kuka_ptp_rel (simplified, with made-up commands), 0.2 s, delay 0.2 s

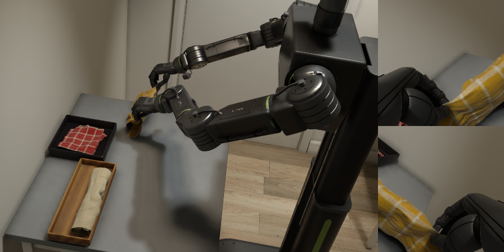R joints 7 56 -32 91 18 -25 50, 520 -375 85, 26 6 -96, 97 -6 25, 0, tips 14 36 102, 18 47 105, 3 48 104, -11 44 102, -23 45 92. L joints 50 -10 -94 57 -2 -53 96, 532 -186 86, 23 -20 -95, -96 13 -25, 0, tips 13 -40 102, 17 -50 105, 4 -47 104, -10 -43 102, -23 -45 92. Torso joints 842. Base. Camera 286 1093 1111, 5 -78 -63, -98 -14 11

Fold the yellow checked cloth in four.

R: PTP_REL {A1 -5.29, A2 -4.53, A3 5.93, A4 -0.63, A5 -6.65, A6 4.25, A7 0.39}
L: PTP_REL {A1 -2.92, A2 0.07, A3 -0.58, A4 -0.30, A5 -6.75, A6 -0.53, A7 3.58}
